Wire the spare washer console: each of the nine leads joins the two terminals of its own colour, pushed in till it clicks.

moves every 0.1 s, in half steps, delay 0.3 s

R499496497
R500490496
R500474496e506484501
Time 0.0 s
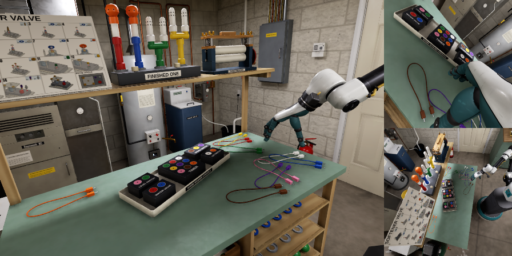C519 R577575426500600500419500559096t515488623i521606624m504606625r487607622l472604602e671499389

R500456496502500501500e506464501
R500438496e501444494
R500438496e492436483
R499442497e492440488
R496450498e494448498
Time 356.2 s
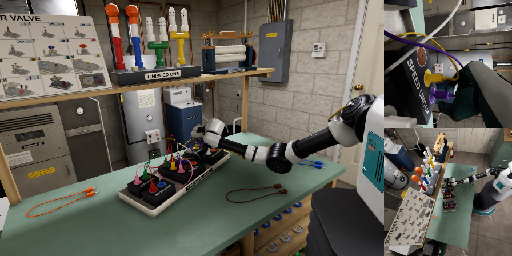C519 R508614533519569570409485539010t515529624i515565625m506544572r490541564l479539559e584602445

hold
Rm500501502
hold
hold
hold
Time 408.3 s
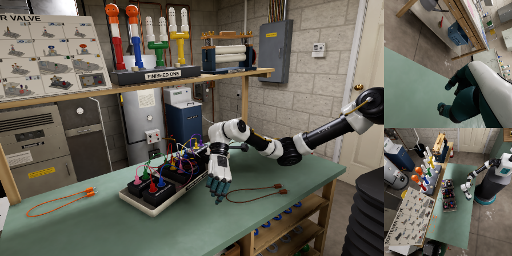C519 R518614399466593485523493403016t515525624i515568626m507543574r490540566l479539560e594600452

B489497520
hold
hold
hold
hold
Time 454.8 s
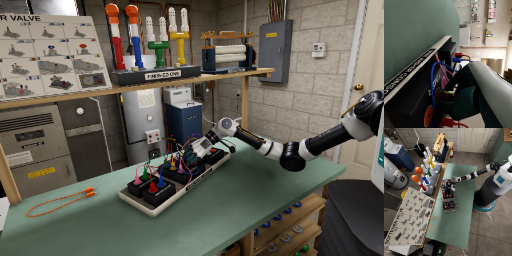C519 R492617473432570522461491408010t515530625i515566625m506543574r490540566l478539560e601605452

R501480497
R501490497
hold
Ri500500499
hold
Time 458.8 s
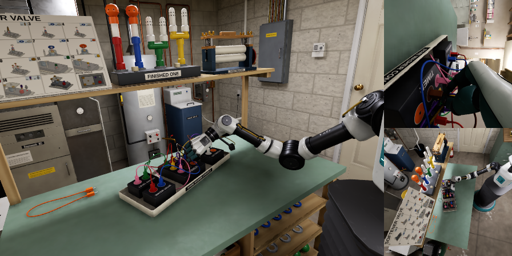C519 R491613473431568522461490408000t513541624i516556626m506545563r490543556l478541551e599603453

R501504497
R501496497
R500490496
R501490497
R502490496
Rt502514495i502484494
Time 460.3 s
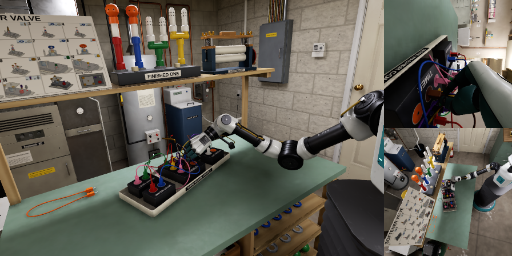C519 R491612473432570523461491408000t515539625i516555626m506545563r490543556l478541551e599603452

hold
Rt500508497i502491497r499500501
Rt499501499i500499499m500500502r500498504l500500502
Rt499491500i499509500m500499507r500497508l501498507
Rt499487500i498513500m500499510r500498505l501498505
Rt499488500i499513500l500499503
Rm500500505r500500502l500500502
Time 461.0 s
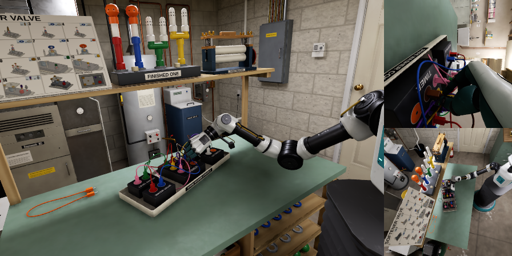C519 R491612473432570523461491408000t516537624i516555626m506545564r490542558l478541552e599603453

Rt500498500i500505500m500500502
Ri499504500r500500502
Rr500500502l500500501
hold
Rl501500501
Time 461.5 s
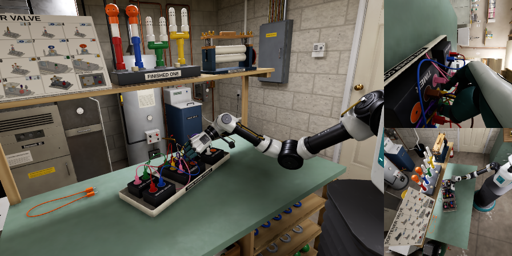C519 R491611473432570523461491408016t515525625i515569625m506544574r490540565l478540558e599603453

hold
R506492494
R514482491
R529468489i500501500
R545452488500502500500
R554438496501508497500
R559430515501520490500i500499500
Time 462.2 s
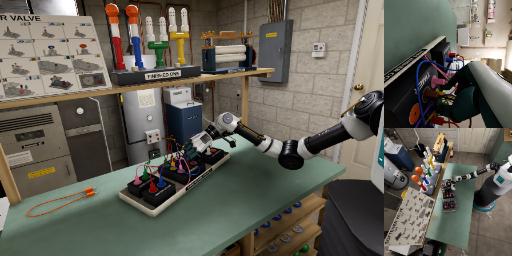C519 R492610472432570523461491408016t515525625i515570625m506544574r490540566l479540559e600603453

R558424539502534485500i500498500
R555420565500548481500
R548424572499554484500
R540434567499552487500
R529454546500538493500
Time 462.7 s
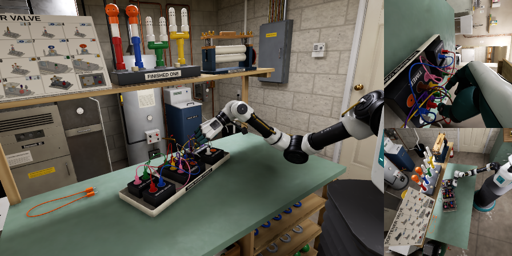C519 R506595477442574534446495416016t515525625i515569625m506544574r490540566l479540559e608602461

R517474523
R508490505502506499500
hold
hold
R501496497
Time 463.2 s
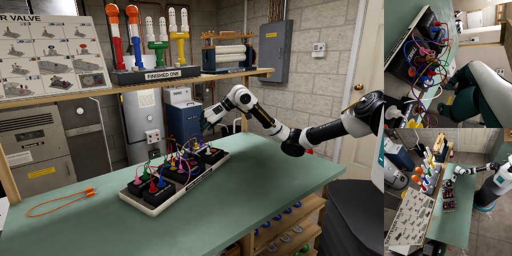C519 R514584490460578548422500437016t515525625i515568625m506544574r490540566l479540559e607596466

hold
R501498497
R499500498
hold
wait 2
B501501501
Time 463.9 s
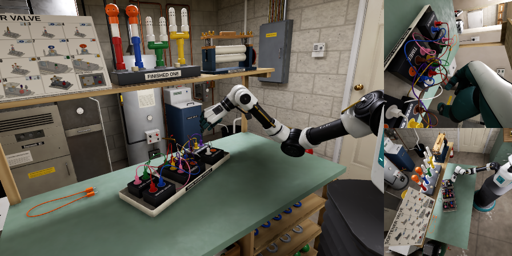C519 R514584490461578549422500437016t515525625i515568625m506544574r490540566l479540559e607596465

B507506502
B515513505
B524521509
B532529513
B539535515
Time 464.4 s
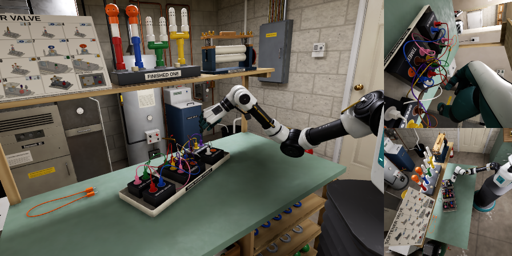C519 R512584489460578548423500437016t515525625i515568625m506544574r490540566l479540559e606596465

B543538516
B545541517
B546542517
B545541517
R503496496 B541536516
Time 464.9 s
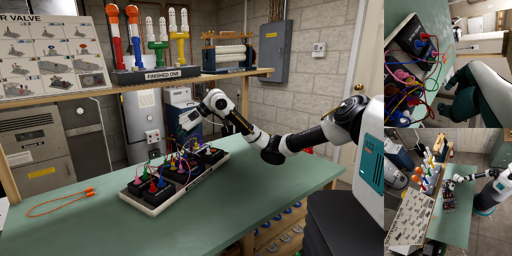C519 R483584469458578546426500433016t515525625i515568625m506544574r490540566l479540559e581596451

B537533515
B530527512
B522520508
B514512505
B507505502
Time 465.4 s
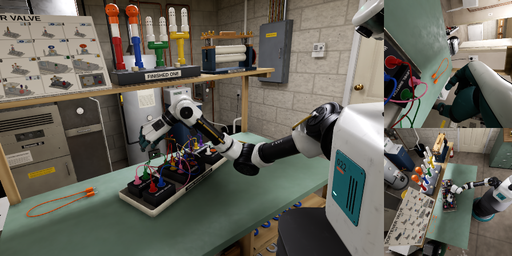C519 R452585446456578544430500429016t515525625i515568625m506544574r490540566l479540559e551596434

B506504503
B512509505
B522516508
B531521511
B537526514
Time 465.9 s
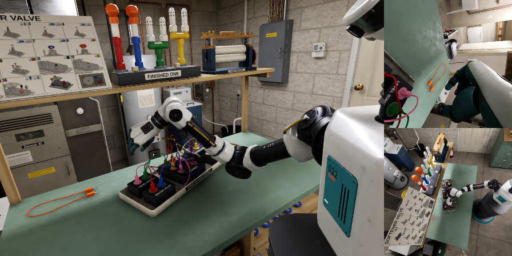C519 R445584440455578543431500428016t515525625i515568625m506544574r490540566l479540559e541596428

B542530516
B545533517
B547534518
B546533518
B544531517
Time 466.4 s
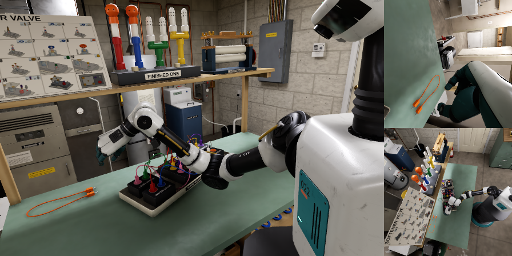C519 R420584421453578541435500424016t515525625i515568625m506544574r490540566l479540559e519596415

B540528515
B535525513
B528520511
B521515508
B512508505
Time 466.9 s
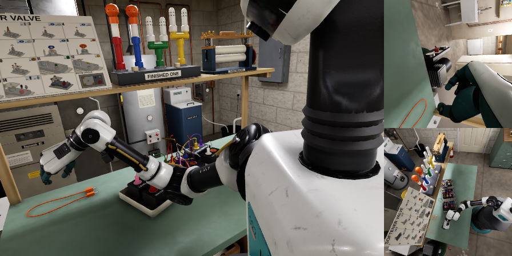C519 R390585397451578538439500421016t515525625i515568625m506544574r490540566l479540559e489596397

hold
hold
hold
hold
hold
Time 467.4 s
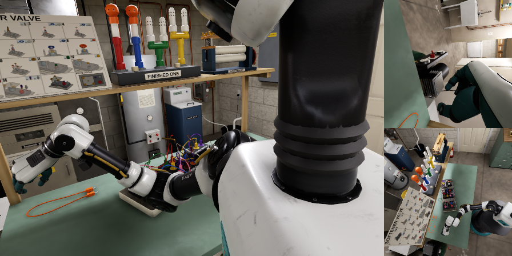C519 R381584388450578537441500419016t515525625i515568625m506544574r490540566l479540559e478596389

hold
hold
hold
hold
hold
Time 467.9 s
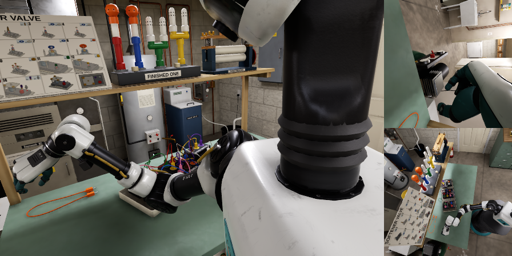C519 R381584388450578537441500419016t515525625i515568625m506544574r490540566l479540559e477596388

hold
R504504511494514500500
R505512530487532500500
R508522552480550502500
R508526565475560502500
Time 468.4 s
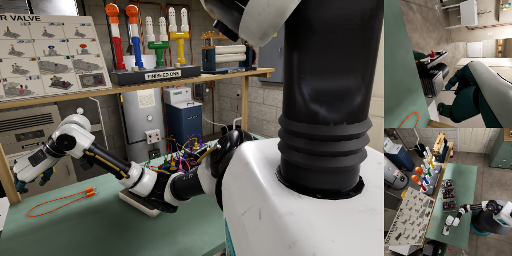C519 R381584388450578537441500420016t515525625i515568625m506544574r490540566l479540559e478596388

R509530568473566502500
R510530570473568502500
R510532570471568503500
R508530573471568501500
R508530573473568500500
